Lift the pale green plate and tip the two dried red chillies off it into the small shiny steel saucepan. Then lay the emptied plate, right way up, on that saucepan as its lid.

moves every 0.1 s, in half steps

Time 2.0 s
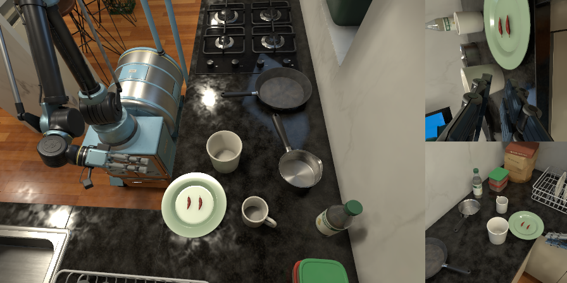C559 R432671331591541495464586536017

R495572444465504491500
R498564449467504491500
R503556456469504490500
R505546464473502491500
R511532474477502491500
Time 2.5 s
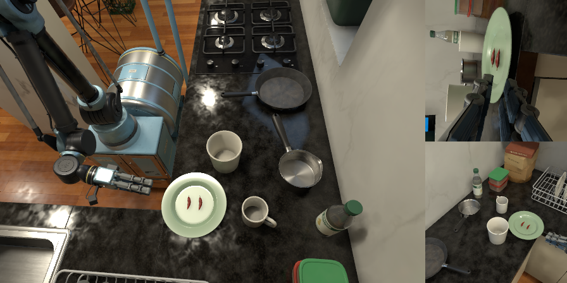C559 R432686320594528483473596512017

R512520482483502493500
R510510490489500496500
R505504495
R504498501498500500500
hold
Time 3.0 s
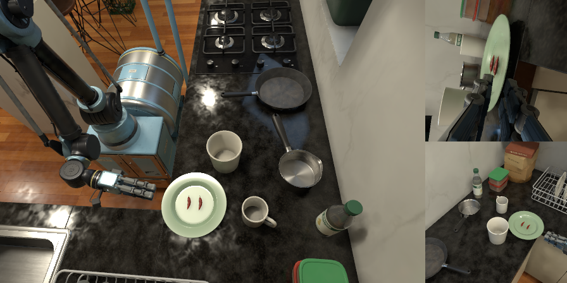C559 R434688317595524480476597505017

hold
hold
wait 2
R500494502
hold
hold
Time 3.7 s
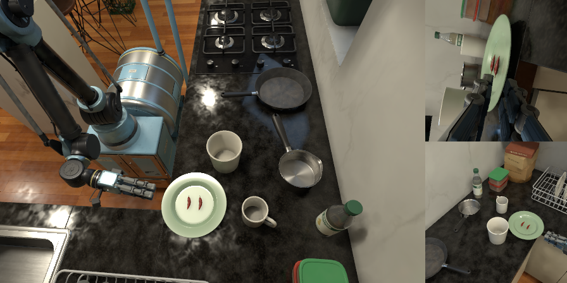C559 R434688317595524480476597505017

hold
R507506497
R515514495
R531518490
R539514489
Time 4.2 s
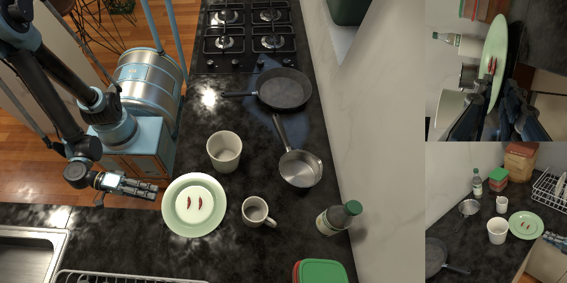C559 R437690316595524480476597505017

R545508490
R542502492
R538500495
R534502494
R529502496
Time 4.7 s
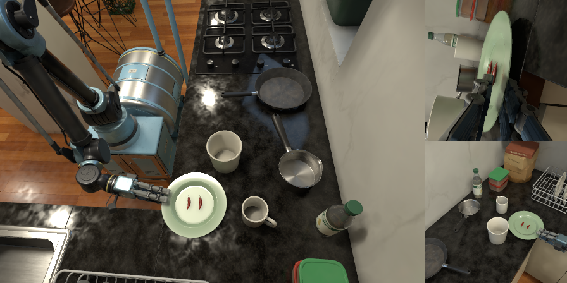C559 R447692314595524480476597505017

R527502495
R521500498
R513498498
hold
R502496502
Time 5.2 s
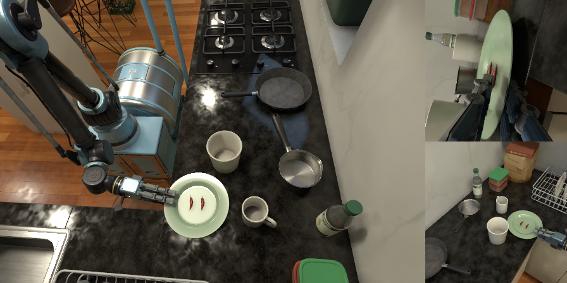C559 R451693313595524480476597505017

R502496502500500500483
hold
hold
hold
hold
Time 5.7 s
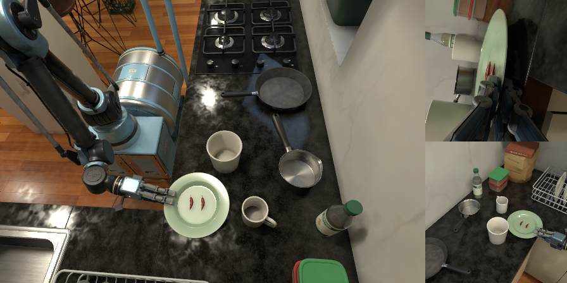C559 R451693313595525480475597505005

hold
R500486502
R500472502
R499448504499500496500
R500428502497500493500
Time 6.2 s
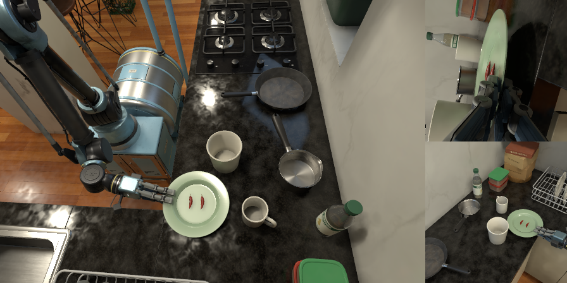C559 R451689313595525480475597505005

R500414502
R500414502
R502428502
R502448502499500494500
R502470500
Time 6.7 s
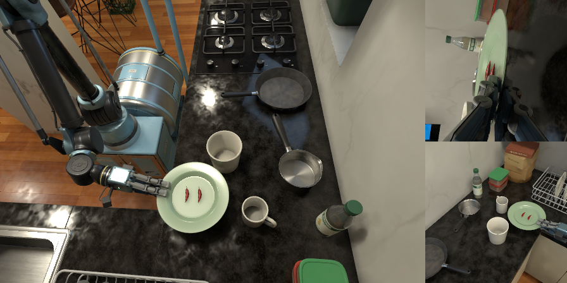C559 R451671313595524481477597505005

R500486502
hold
hold
R502492500498502498500
R506486499
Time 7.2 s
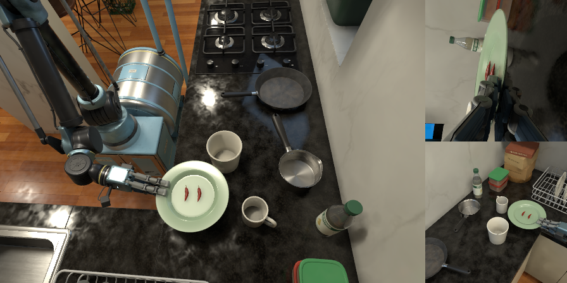C559 R451670313595523480477597505005

R515474499499504496500
R525466499499504496500
R537460507499506496500
R549460518498506498500
R560462534
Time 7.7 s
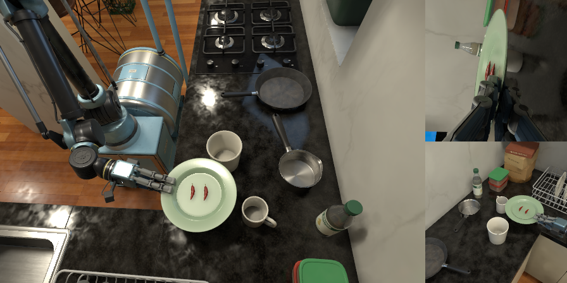C559 R459663313594523476478597505005

R571466545499502496500
R579468554501502496500
R584472561
R585478566500500498500
R587482566
